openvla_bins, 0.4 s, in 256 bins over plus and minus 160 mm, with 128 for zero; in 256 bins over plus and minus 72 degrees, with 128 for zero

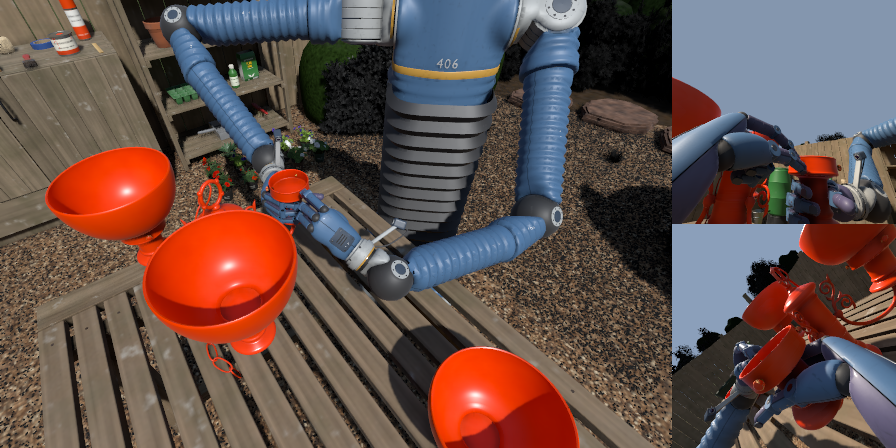R -65 -43 751, 83 38 -41, -56 58 -59, 29, tips 15 3 144, 23 51 142, 6 43 138, -11 56 139. L -66 -48 697, -60 -47 65, 52 39 76, 0, tips 24 -34 144, 24 -48 140, 5 -31 68, -8 -29 61. Camera 651, -3 -71 -70

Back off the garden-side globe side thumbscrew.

128 128 128 128 128 128 32 128 128 128 128 128 128 128 128 128 128 128 128 129 129 131 162 155 99 1 128 128 128 128 128 128 128 128 128 128 128 128
